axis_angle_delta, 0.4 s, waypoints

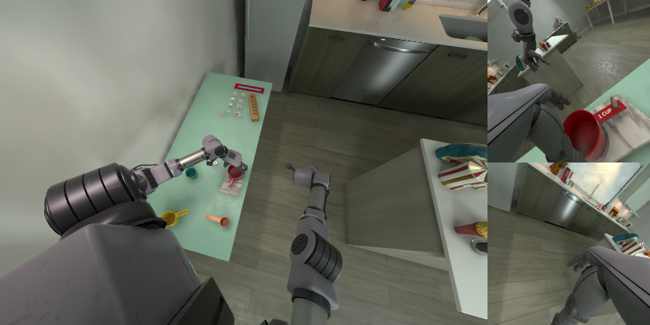R 616 89 134, 0 0 -100, 100 0 0, 96, tips 15 -12 123, 26 105 124, 5 106 125, -16 106 122, -40 102 103. L 354 351 104, 1 -2 -100, -61 79 -2, 96, tips 15 10 123, 26 -103 125, 5 -104 125, -11 -40 65, -27 -38 59. Base. Camera 195 48 956, 24 33 -92, 81 -59 0

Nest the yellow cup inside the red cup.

right position: 0.0 0.0 0.0
left position: 0.0 0.0 0.0; thumb: 0.0 0.0 0.1; index: 0.0 -0.1 0.0; middle: 0.0 0.0 0.0; ring: 0.0 0.0 0.0; little: 0.0 0.0 0.0
base: -2.1 -0.3 -1.3
